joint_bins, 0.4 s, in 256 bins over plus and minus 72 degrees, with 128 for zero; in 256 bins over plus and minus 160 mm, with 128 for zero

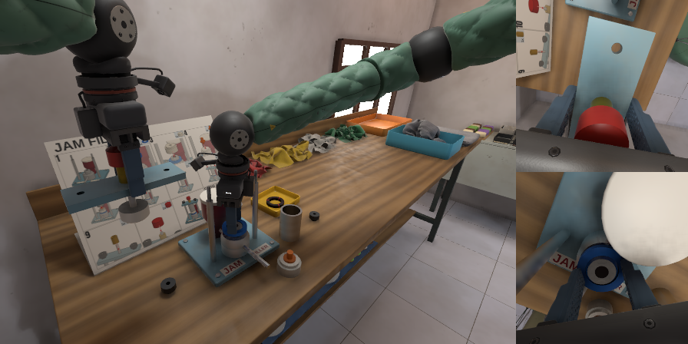R joints 69 24 -98 92 -111 74 -149, 728 20 91, 0 0 -100, 67 -74 0, 44. L joints 74 49 -87 109 76 -84 -30, 725 219 263, 0 0 -100, -100 0 0, 58. Torso joints 890. Base. Camera 330 309 443, 68 -61 -42, -66 -75 2

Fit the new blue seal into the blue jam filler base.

127 128 128 127 128 127 128 102 128 128 128 128 128 128 128 111 128 128 128 128
